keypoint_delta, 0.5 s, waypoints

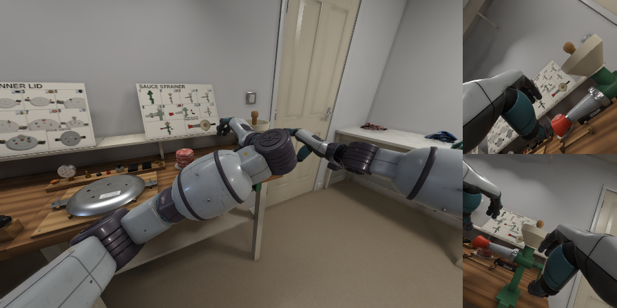R 211 239 595, -55 62 56, -29 -77 57, 76, tips 21 9 153, 30 106 155, 6 106 155. L -19 188 541, -51 62 60, 22 76 -61, 68, tips 21 -14 154, 30 -102 155, 6 -103 155. Base. Head -4 23. Camera 1264, 0 39 92, 100 0 0

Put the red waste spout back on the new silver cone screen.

R500500500t500500500i500500500m500500500 L502494496499501499497493503t500500500i500500500m500500500 B500500500
